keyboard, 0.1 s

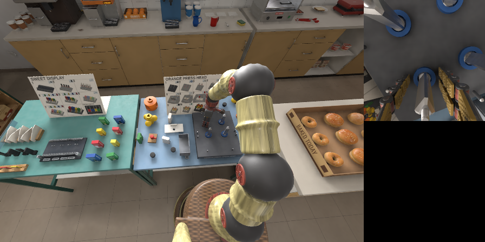R 181 867 543, 0 100 0, -32 0 -95, 61. Base. Camera 933, 0 85 53, 100 0 0

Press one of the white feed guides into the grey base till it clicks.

-
